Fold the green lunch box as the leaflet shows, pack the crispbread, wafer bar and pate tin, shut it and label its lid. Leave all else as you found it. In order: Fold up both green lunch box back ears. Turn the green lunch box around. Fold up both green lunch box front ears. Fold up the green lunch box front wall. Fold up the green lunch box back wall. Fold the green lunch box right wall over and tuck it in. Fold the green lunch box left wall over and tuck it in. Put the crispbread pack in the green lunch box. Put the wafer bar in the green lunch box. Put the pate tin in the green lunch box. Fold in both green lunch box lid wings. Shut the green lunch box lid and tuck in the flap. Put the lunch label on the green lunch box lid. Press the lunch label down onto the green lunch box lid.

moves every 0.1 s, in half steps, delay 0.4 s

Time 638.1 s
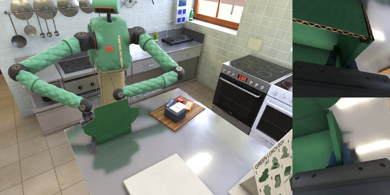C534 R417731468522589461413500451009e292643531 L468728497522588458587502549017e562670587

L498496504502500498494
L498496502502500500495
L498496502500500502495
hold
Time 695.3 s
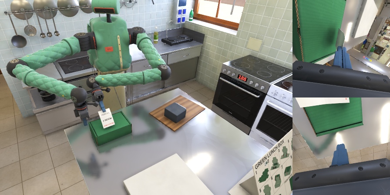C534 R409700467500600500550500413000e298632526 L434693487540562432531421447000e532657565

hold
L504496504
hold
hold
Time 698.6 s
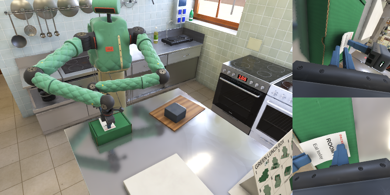C534 R442714475494599510550512414000e328639513 L430706495540562432531421447010e529665566

R472504552485500491500e451510520 L596466557e593486543
R490518523 L600470553e600486551
R502522502 L604478549e596486555
R504516500 L604480547e595486559
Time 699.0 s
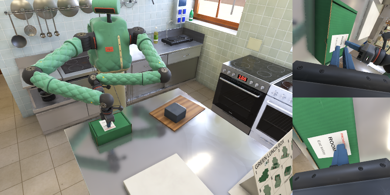C534 R441712477496600507551508414000e324637514 L434696507540562432531421447010e535662567

R502506500 L585480540e576488553
R500504502 L560482532e553490540
R498490502 L531490516
R496476506
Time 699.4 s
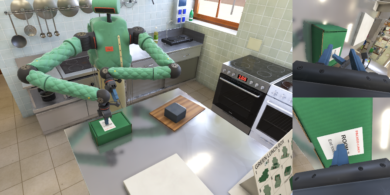C534 R437715484500600500551500414000e317638517 L456690520540562432531421447050e560658580

R482474533 L500496502
R468484558
R474504550
R492518523
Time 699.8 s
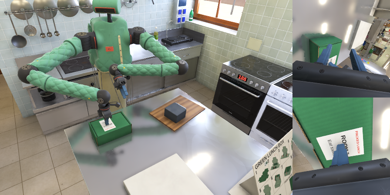C534 R437714484500600500551500414000e316638517 L467688525540562432531421447050e567656586

R500522506
R502514500
R502504500
R500504502
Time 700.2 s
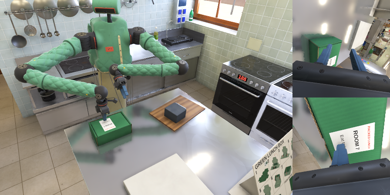C534 R432713492500600500551500414000e311638520 L466687525540562432531421447050e568656586

hold
hold
R500484502e508492495
R498460502
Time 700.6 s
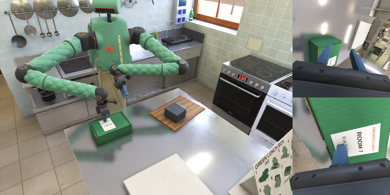C534 R432715492500600500551500414000e311639520 L467687525540562432531421447050e567656586

R492426499
R480406495500500500540
R457408487498500500540
R434424479500500500540e456472523
R417448468500500500537e446476530
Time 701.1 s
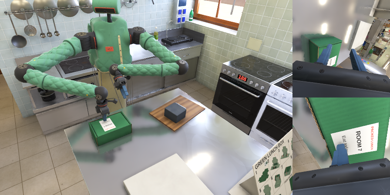C534 R432712491500600500551500414000e310637520 L467688524540562432531421447050e567656586

R411462464
R407472465
R409472464
R424478471
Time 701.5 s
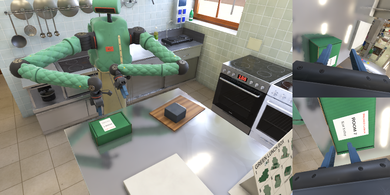C534 R421693487500600500551500414051e299629526 L467687525540562432531421447050e567656586

R445482482
R473488492 L502498504
R492494499
R502498502
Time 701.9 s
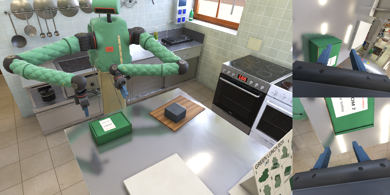C534 R403688479501600500551500414060e287628534 L467687524540562432531421447050e568656586

hold
hold
hold
R502496504
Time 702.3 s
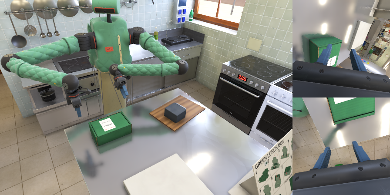C534 R397687477500600500551500414060e285628536 L467687525540562432531421447050e568656586

hold
R504496504
hold
hold
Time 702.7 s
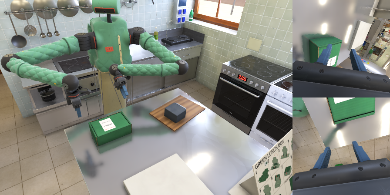C534 R397687477500600500551500414060e284628536 L467687525540562432531421447050e568656586

hold
hold
hold
hold
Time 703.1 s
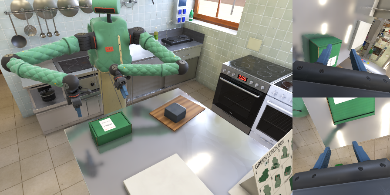C534 R397687477500600500551500414060e285628535 L467688525540562432531421447050e568656586

hold
hold
hold
hold
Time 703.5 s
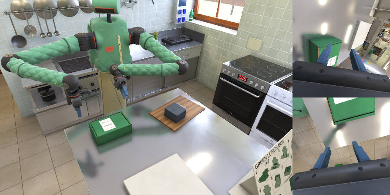C534 R397687477500600500551500414060e285628536 L467687525540562432531421447050e568656586

hold
hold
hold
hold
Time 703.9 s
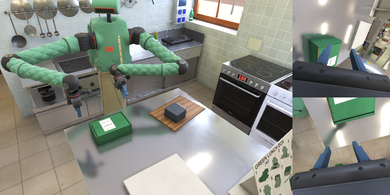C534 R397687477500600500551500414060e285628536 L467687525540562432531421447050e568656586

done
